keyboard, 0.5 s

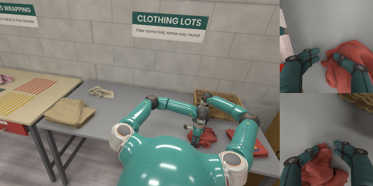R 475 808 916, 1 100 -1, 98 0 21, 36, tips 0 -27 145, 12 26 146, -12 27 147. L 377 803 727, 0 100 0, 29 0 96, 34, tips 0 26 145, 12 -25 147, -12 -25 147. Base. Camera 828, 2 52 85, 100 -4 0

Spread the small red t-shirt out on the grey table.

L> f3 thumb 0 1 0
